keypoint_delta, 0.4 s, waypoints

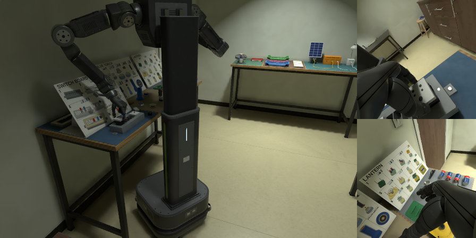R -51 238 1894, -77 61 -16, 7 34 94, 81, tips 13 -10 103, 18 89 104, 3 90 105, -11 90 102, -24 88 86. L -320 495 1152, -5 99 -9, -92 -1 39, 27, tips 12 -12 105, 13 -64 105, 6 -38 52, -8 -35 47, -18 -35 43. Base. Camera 567, 0 40 92, 100 1 0

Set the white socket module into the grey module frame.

R500500500 L501514500514499495485499507t501479496i502520495m500500500r500500500l500500500
